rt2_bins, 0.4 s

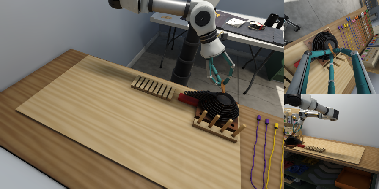R 534 -142 189, 34 47 -82, 94 -18 29, 1, tips 0 -6 198, 9 5 199, -4 1 199. Base. Camera 916 -596 596, -66 18 -73, 20 98 6

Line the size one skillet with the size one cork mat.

0 137 141 111 138 120 128 235 128 128 128 128 128 128 128 128 128 128 128 128
